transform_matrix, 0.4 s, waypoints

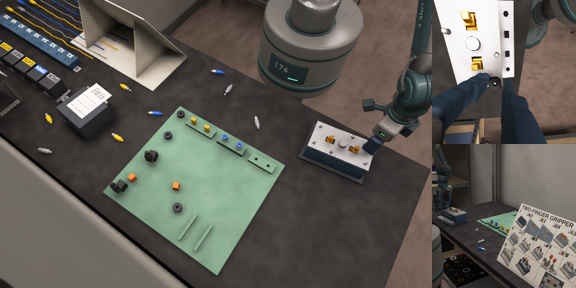R 371 349 94, -13 4 -99, -95 27 14, 30. Base. Camera 948 195 810, -41 -27 -87, -53 85 -1
matrix: -0.271 -0.954 -0.129 0.371 -0.963 0.268 0.043 0.349 -0.006 0.136 -0.991 0.094; gripper: 0.030
base: 0.000 0.000 0.000

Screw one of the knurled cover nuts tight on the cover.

matrix: 0.606 -0.787 -0.112 0.373 -0.795 -0.600 -0.086 0.335 0.000 0.142 -0.990 0.094
